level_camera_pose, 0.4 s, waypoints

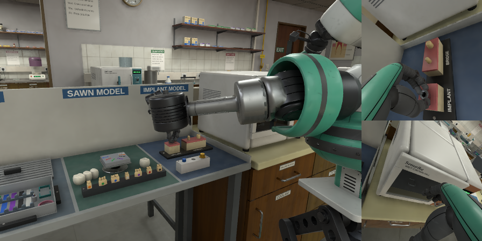R 455 78 932, 0 100 0, -14 0 99, 96, tips 15 -12 123, 21 106 124, 4 106 125, -13 107 122, -28 104 102. L -33 339 998, 1 100 -1, -49 0 -87, 13, tips 15 -32 125, 24 -61 125, 6 -60 125, -10 -43 56, -22 -41 51. Base. Camera 411, 0 24 97, 100 -2 0
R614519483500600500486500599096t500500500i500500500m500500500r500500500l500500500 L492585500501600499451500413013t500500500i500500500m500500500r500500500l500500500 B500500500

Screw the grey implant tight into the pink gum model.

L492584500501600499464500407017t500502499i500497500m500497500l501500500
